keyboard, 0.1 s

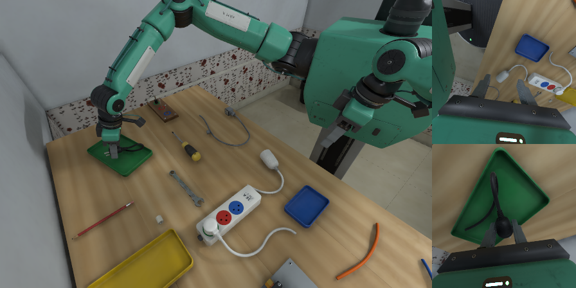R -383 513 505, -26 96 -7, 26 0 -97, 34. L 282 355 389, -21 97 16, -58 1 -81, 60. Base. Camera 554, -2 70 72, 100 3 0

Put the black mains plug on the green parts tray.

R> f2 x10
